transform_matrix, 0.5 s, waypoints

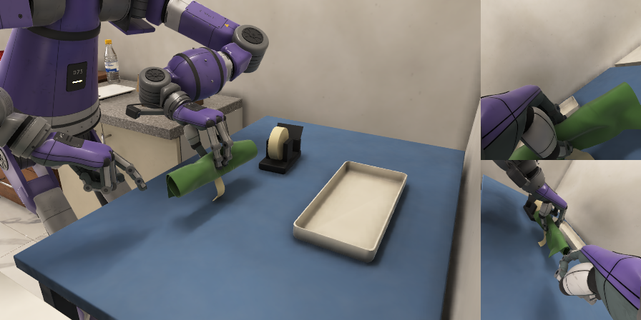R 365 -200 78, 12 12 -99, 68 71 17, 0, tips 33 78 94, 29 109 121, 5 40 64, -10 38 59. L 447 13 86, 47 -2 -88, -88 3 -47, 12, tips 15 -25 124, 25 -52 125, 6 -52 125, -10 -43 56. Base. Camera 848 -525 396, -49 76 -42, 84 54 0
right matrix: -0.720 0.684 0.119 0.365 0.694 0.709 0.123 -0.200 0.000 0.171 -0.985 0.078; gripper: 0.000; thumb: 0.033 0.078 0.094; index: 0.029 0.109 0.121; middle: 0.005 0.040 0.064; ring: -0.010 0.038 0.059
left matrix: -0.035 -0.883 0.469 0.447 -0.999 0.031 -0.016 0.013 -0.001 -0.469 -0.883 0.086; gripper: 0.012; thumb: 0.015 -0.025 0.124; index: 0.025 -0.052 0.125; middle: 0.006 -0.052 0.125; ring: -0.010 -0.043 0.056
base: 0.000 0.000 0.000

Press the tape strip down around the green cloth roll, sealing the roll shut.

right matrix: -0.720 0.684 0.119 0.364 0.694 0.709 0.123 -0.200 0.000 0.171 -0.985 0.078; thumb: 0.034 0.078 0.095; index: 0.029 0.109 0.122; ring: -0.010 0.038 0.058
left matrix: -0.035 -0.940 0.339 0.411 -0.999 0.034 -0.010 0.015 -0.002 -0.339 -0.941 0.058; gripper: 0.000; thumb: 0.016 -0.035 0.122; index: 0.023 -0.047 0.124; middle: 0.006 -0.050 0.123; ring: -0.010 -0.042 0.056
